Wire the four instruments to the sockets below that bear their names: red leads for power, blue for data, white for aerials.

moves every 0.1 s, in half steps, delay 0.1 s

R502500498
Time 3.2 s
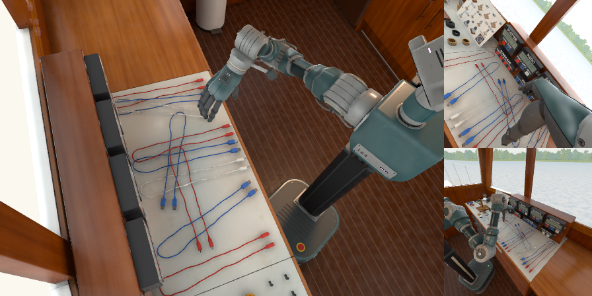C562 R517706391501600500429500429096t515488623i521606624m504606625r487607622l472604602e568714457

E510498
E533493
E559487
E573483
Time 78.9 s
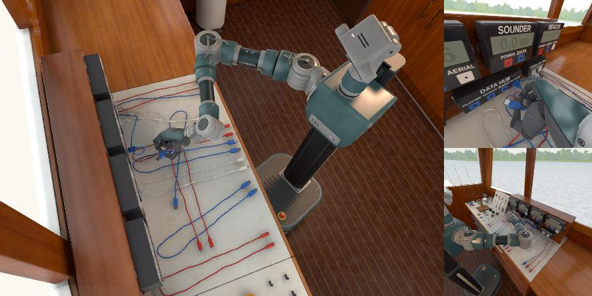C562 R467753375463585461425498566004t517533606i519559608m507545563r490542556l478542551e506711458

R423460572501564496500
R419476549501544496500t501509495i502490494
R429490526501524498500t501510495i502489494
R448498509500510500500t501511494
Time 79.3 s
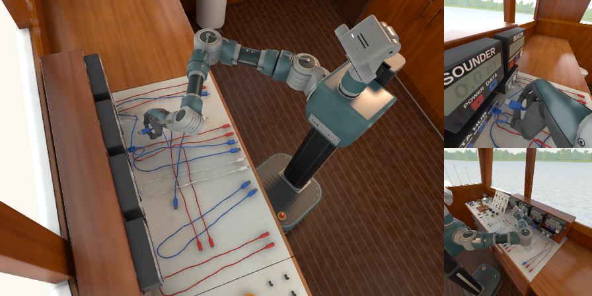C562 R452744391453586480460500592004t517533607i518559608m507545563r490543556l478542551e505708455

R467500501
R484502498t501509495i502490494
R494500498t501506497i502493496
Rt500504498i501494497
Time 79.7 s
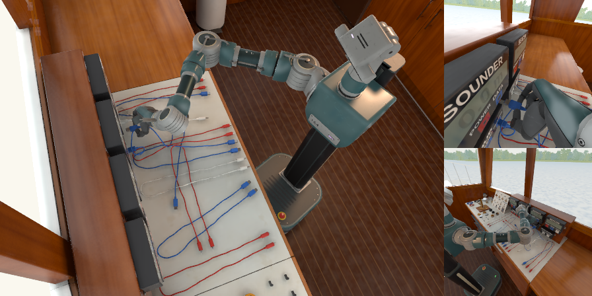C562 R443745392452586482465500594004t517533606i518559608m507545563r490543556l478542551e504708453

hold
hold
R493496502501496504500
R482496504502490507500
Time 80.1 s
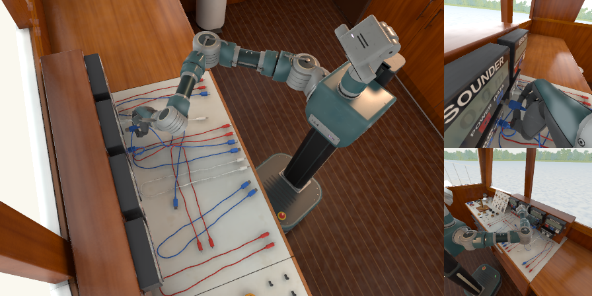C562 R443745392452586482464500593005t517533607i518559608m507545563r490543556l478542551e504708452

R483496502503492505500
R490498499
R493498496
R495498497
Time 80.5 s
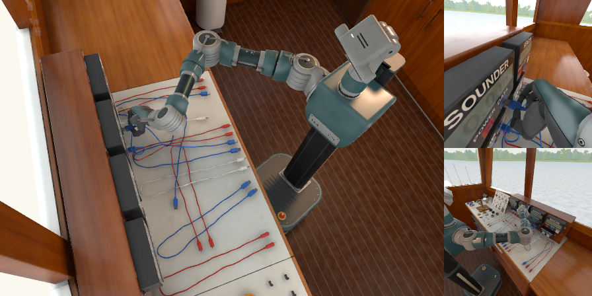C562 R439744392450585481460497592005t517533607i518559608m507545563r490543556l478542551e504708453

R497498497
R497498497
Rt501506497i501493496
Rt501507497i501492496
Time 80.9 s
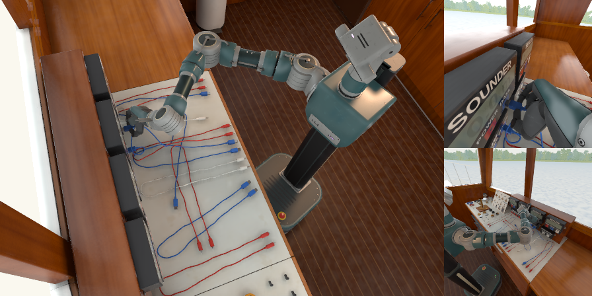C562 R438744392450585481461497592005t517533606i518560608m507545563r490543556l478542551e504708452

R501498496t502508496i502491495
Rt502509496i502490495
Rt502510495i502489494
hold
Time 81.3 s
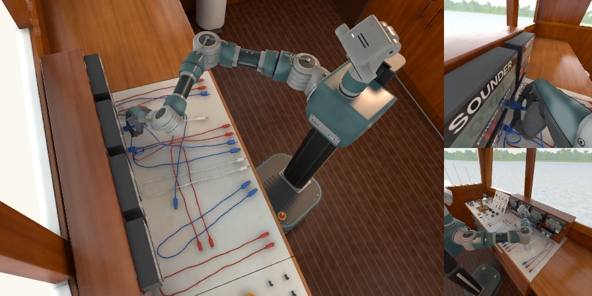C562 R438744392450585481461497592004t517533606i518560608m507545563r490543556l478542551e504708452

Rt502514493i503485491m500500501
R497496495t504524485i506477483r500500501l500500501
R494496490t505531476i507471474
R493496488498502501500
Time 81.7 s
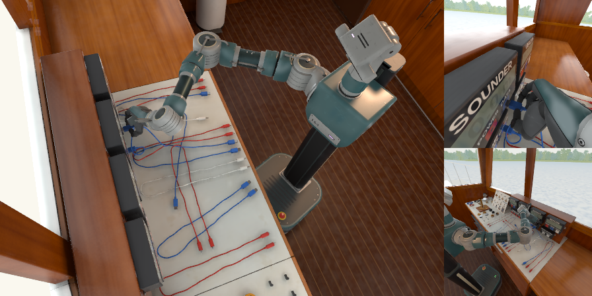C562 R438744392450585481461497592004t517533606i518560608m507545563r490543556l478542552e504708452

R493496488498504501500t506532475i508470473r500501499l500500499
R490496489499504504500t506531476m500500499
R489496489499502502500t506529477i508467472
R487498488
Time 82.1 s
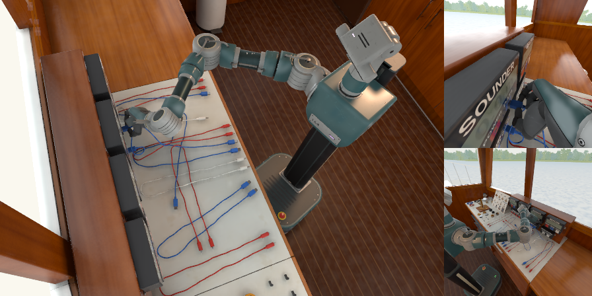C562 R437744391449584482463497593002t515537605i518563609m507545563r490543556l478542551e504708450

R488498491t507527479i509465471
R493498494
hold
hold
